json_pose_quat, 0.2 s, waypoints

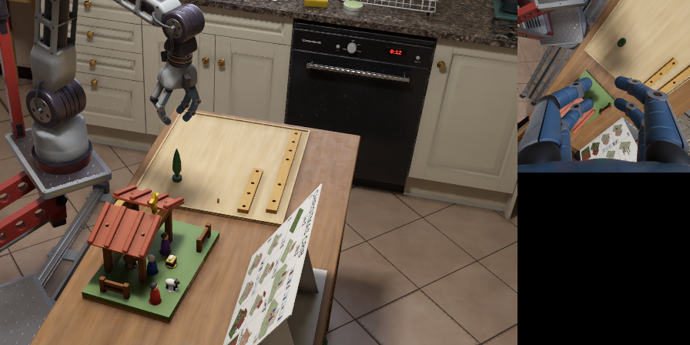R 468 -378 292, -7 8 -99, 100 -4 -7, 32, tips 18 -24 147, 18 24 147, -18 24 146, -18 -24 146. Base. Camera -267 -1791 1253, 47 66 -58, 83 -55 5
{"arm": {"position": [0.468, -0.378, 0.292], "rotation": [0.054, -0.721, -0.691, -0.005], "gripper": 0.032, "thumb": [0.018, -0.024, 0.147], "index": [0.018, 0.024, 0.147], "middle": [-0.018, 0.024, 0.146], "ring": [-0.018, -0.024, 0.146]}, "base": [0.000, 0.000, 0.000]}

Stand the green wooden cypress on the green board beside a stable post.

{"arm": {"position": [0.501, -0.319, 0.268], "rotation": [0.023, -0.763, -0.646, -0.001], "middle": [-0.018, 0.024, 0.147]}}
